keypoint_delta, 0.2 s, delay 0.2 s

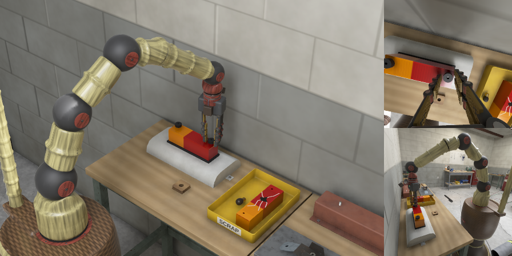R 70 1325 1824, 0 100 -1, 92 0 -40, 36. Camera 1460, 0 57 82, 100 0 0

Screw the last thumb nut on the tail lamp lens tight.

R495485497501501501502501505
